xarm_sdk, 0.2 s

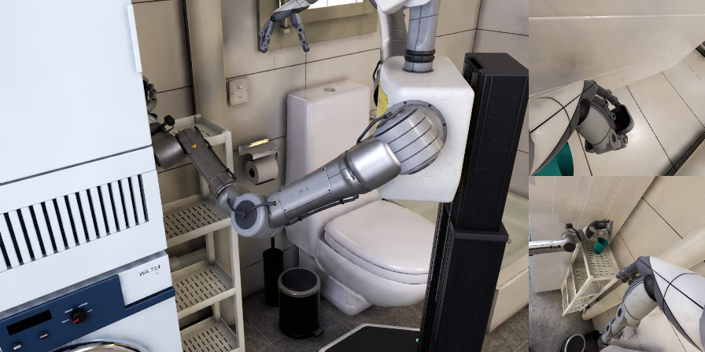R 397 -285 1252, 0 0 -100, 100 0 0, 104, tips 9 -10 133, 25 112 135, 7 113 135, -11 113 131. L 798 -140 1172, 10 -85 51, -93 -26 -24, 31, tips 14 -21 133, 27 -93 137, 5 -45 121, -13 -92 134. Camera 203 1113 1534, 17 -88 -44, -98 -17 -3
right.set_servo_cartesian([396.5, -284.7, 1251.6, -179.9, -0.1, 89.9])
right.set_gripper_position(850)
right.move_thumb(8.8, -9.9, 133.1)
right.move_index(24.9, 112.2, 134.9)
right.move_middle(6.5, 112.7, 135.3)
right.move_ring(-11.4, 113.1, 131.4)
left.set_servo_cartesian([798.0, -139.8, 1172.4, -25.4, -55.3, 126.8])
left.set_gripper_position(257)
left.move_thumb(13.9, -21.3, 132.8)
left.move_index(27.2, -93.4, 136.8)
left.move_middle(5.2, -44.5, 121.1)
left.move_ring(-12.7, -92.3, 133.6)

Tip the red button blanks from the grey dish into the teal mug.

right.set_servo_cartesian([396.4, -284.8, 1251.6, -180.0, -0.1, 89.9])
left.set_servo_cartesian([795.9, -133.9, 1172.8, -20.6, -49.6, 124.5])
left.set_gripper_position(137)
left.move_thumb(15.7, -31.9, 130.9)
left.move_index(26.9, -88.7, 137.3)
left.move_middle(5.5, -45.3, 121.1)
left.move_ring(-12.3, -87.3, 133.5)
